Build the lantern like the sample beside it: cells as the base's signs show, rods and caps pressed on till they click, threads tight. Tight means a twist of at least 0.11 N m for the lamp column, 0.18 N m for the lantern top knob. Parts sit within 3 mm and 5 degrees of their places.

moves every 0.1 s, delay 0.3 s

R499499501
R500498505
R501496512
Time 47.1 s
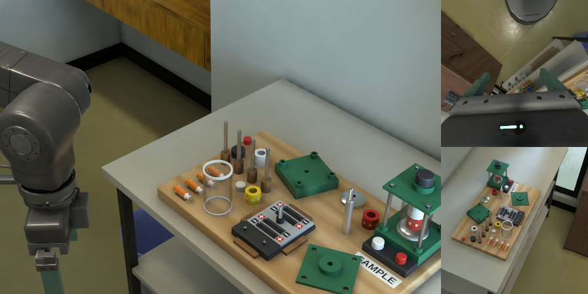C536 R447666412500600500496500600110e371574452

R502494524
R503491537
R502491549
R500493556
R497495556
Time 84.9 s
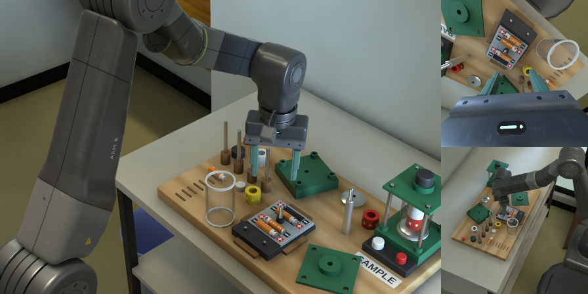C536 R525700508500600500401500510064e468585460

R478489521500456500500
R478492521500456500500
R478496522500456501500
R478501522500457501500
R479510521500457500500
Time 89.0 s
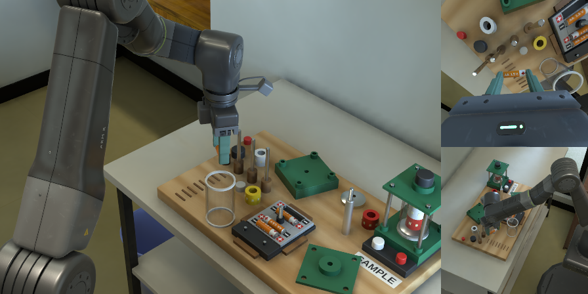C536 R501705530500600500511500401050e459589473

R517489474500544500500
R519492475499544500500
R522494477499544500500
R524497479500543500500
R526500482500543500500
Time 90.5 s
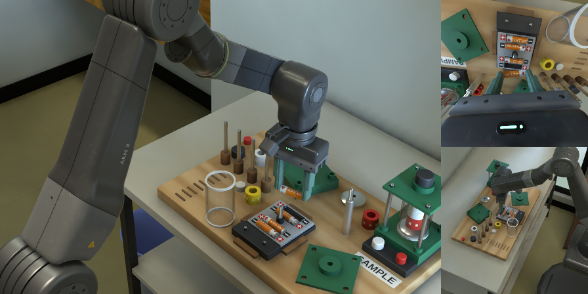C536 R535710502500600500423500564050e477589462

R499502499
hold
hold
R499502500500501500500
R499504500500502500500
R499506499
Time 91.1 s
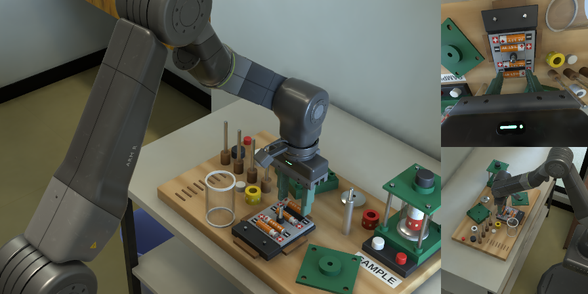C536 R536717502500600500434500575050e480593466

R499507499
R500507499
R500507500
hold
R499501499
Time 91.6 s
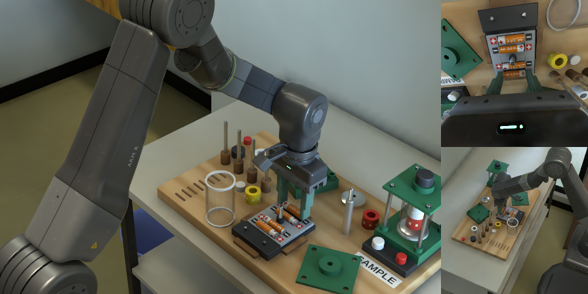C536 R536719502500600500435500576050e481594467

R499501499
hold
R499499499
hold
hold
hold
R500499500500500500510
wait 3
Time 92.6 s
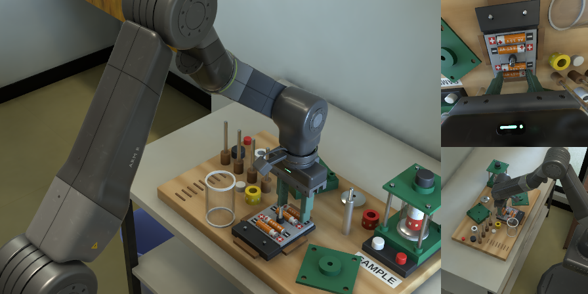C536 R536721502500600500435500576050e482595468

R499499499500500500540
R499494499501500500540
R500487499501500500529
R506484503500502500500
R515486508500504500500
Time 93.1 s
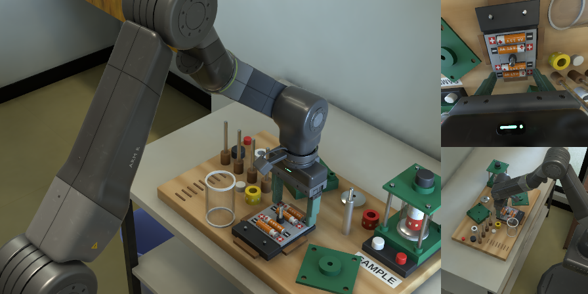C536 R536721502500600500435500576091e482595468

R523491516500507500500
R527495524500510500500
R523498533500512500500
R515498539500513499500
R504499541500512499500
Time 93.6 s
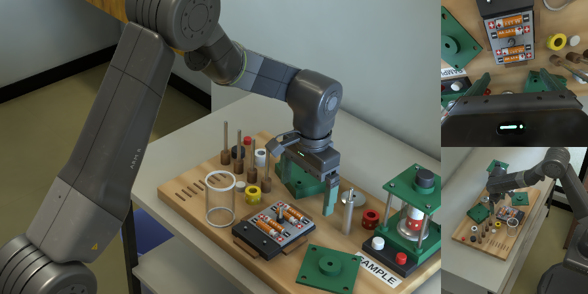C536 R544714507500600500442500581109e483595467

R494499539500511500500
R490499532501508500500
R490499522501504500500
R494499511500502500500
R497500503500501500500
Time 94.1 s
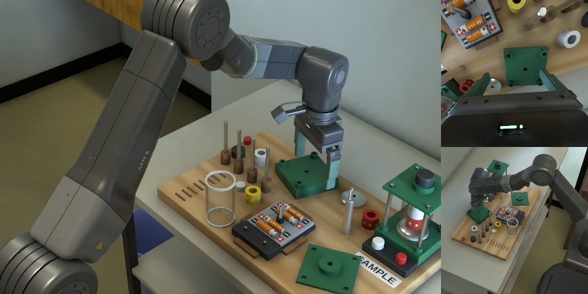C536 R548714528500600499461500592109e487605478

hold
hold
R500504498
R500510499
R500515499
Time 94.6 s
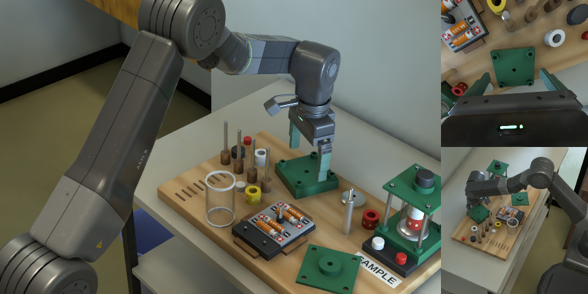C536 R546714533500600500464500593109e485607482

R500518499
R499515499
R499511499
hold
R500501499
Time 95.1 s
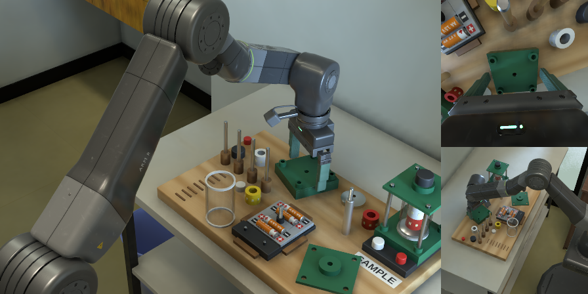C536 R546722533500600500464500593109e487610483

R500499499500500500485
hold
hold
hold
R500499499500500500491
R500499499500500500490
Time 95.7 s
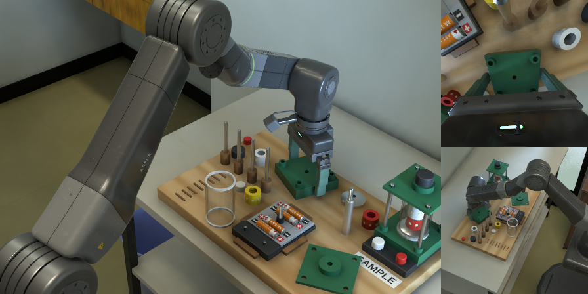C536 R546724533500600500464500593104e488611484

R499499499500500500490
hold
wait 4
R500492499
R500484498501499500500
R502479492501498500500
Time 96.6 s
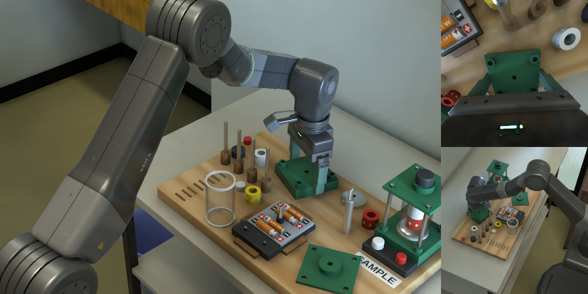C536 R546724533500600500464500593100e488611484

R503479483500497500500
R504480470500494500500
R503482460500491500500
R497484456500490500500
R490485457499490500500
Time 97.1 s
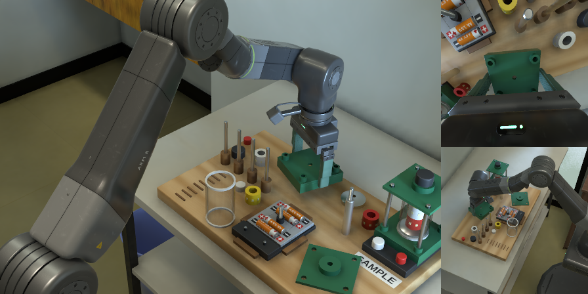C536 R547715528500600500460500592100e486606480

R482485461499489500500
R475486465500489500500
R470489470500491500500
R469492475500493500500
R476499484499495500500
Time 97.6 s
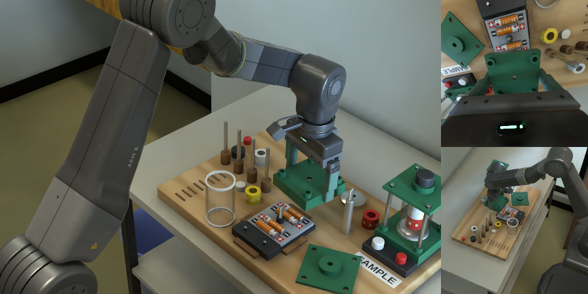C536 R542707505500600500443500582100e481593466

R484505491499497500500
R493505497
hold
R499499499
hold
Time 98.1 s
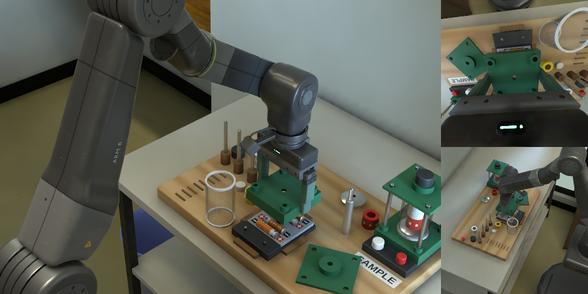C536 R529706496500600500434500575100e472585458

hold
hold
R499502500
R499504500
R499506500
R499507499
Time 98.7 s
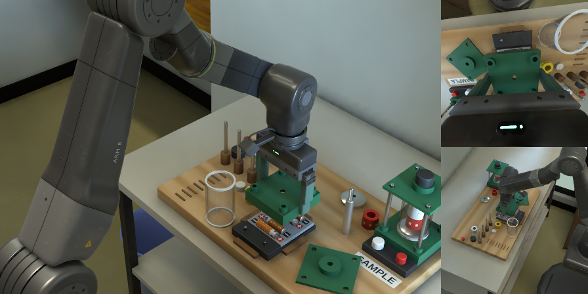C536 R529706496500600500435500576100e472585458

R499507499
R500508499
R500510500
R499513500
R499514499
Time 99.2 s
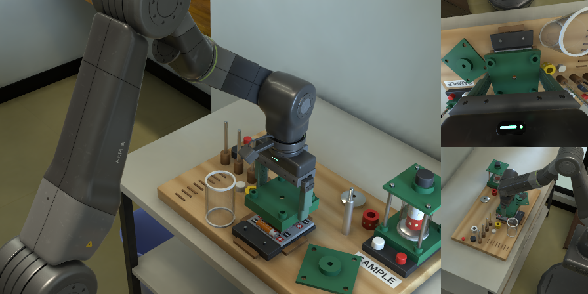C536 R529710496500600500435500576100e474587459

R500513499
R499513499
R499513499
R499510499
R500505499
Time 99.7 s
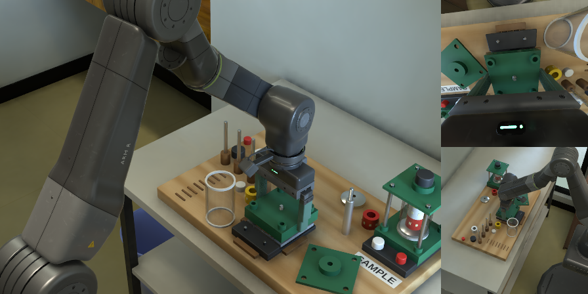C536 R529718496500600500434500576100e477590463

R500501500
hold
R499501499
R499501499
R499499499
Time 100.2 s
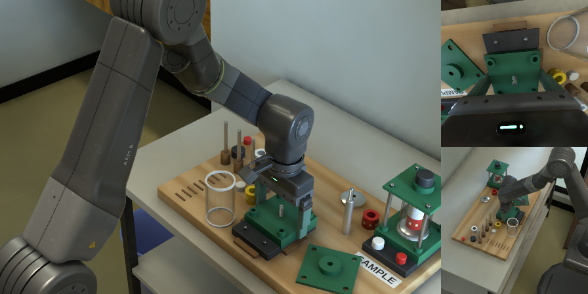C536 R529721496500600500435500576100e479592465

hold
hold
hold
R500499500500500500510
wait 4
R499493499
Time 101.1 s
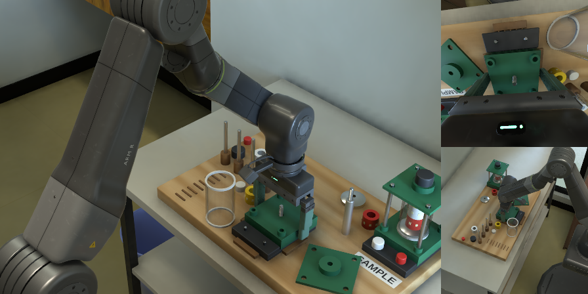C536 R529721496500600500435500576110e479592465

R499484499501500500460
R499471500501500500460
R499459501500500500460
R497458510
R495463522
R492472537
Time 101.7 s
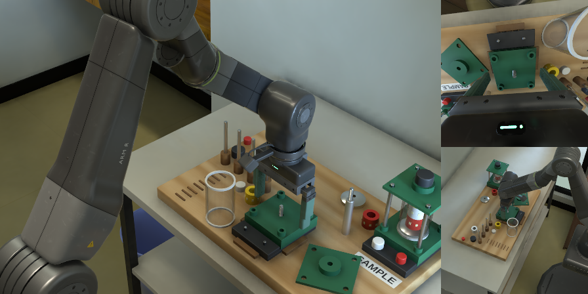C536 R529712496500600500435500576110e476588461

R490479548
R489487556500500500460
R488493559500500500464
R487498559
R487501559
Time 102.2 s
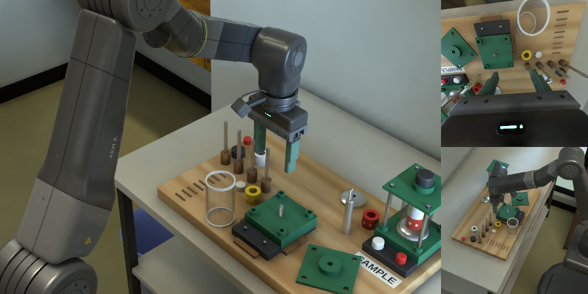C536 R526696515500600500435500576070e468586461

R488505557
R489510554
R490517548
R492523541
R494530530
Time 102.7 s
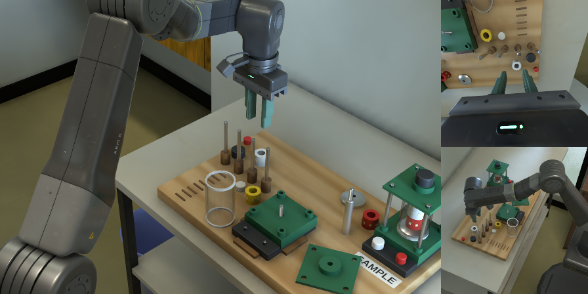C536 R519697548500600499435501576034e468596480

R495534521
R497531512
R499524505
R500513500
R500504498
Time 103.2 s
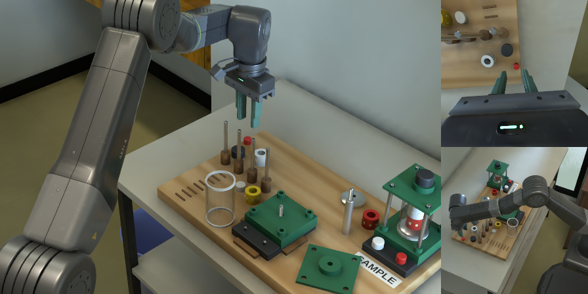C536 R516712566500600499434501576034e469612496

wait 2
R500499499
hold
R500502499
R500509498
R500515498
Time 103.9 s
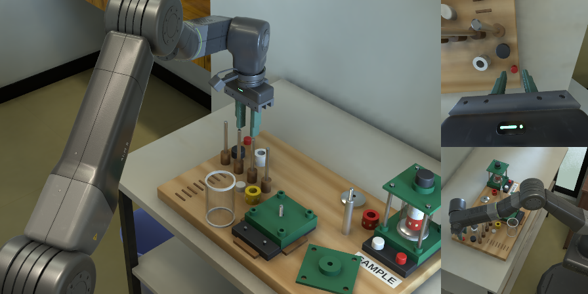C536 R516717567500600500434500576034e470616498

R500515499
R500512499
R500506499
hold
hold
